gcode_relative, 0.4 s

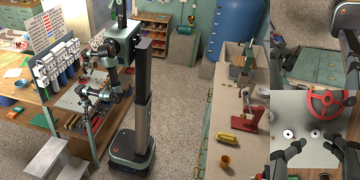R 554 -224 71, 0 0 -100, 100 6 0, 35, tips 0 -27 146, 12 26 147, -12 25 147. L 224 312 76, -36 17 -92, -5 -99 -16, 126, tips 0 75 145, 12 -74 147, -12 -74 147. Base. Camera -515 1336 1293, 26 -74 -62, -94 -33 -1

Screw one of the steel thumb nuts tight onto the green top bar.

T1 G91 G1 X-0.4 Y0.0 Z-8.0 A0.0 B0.0 C0.0 S36.0
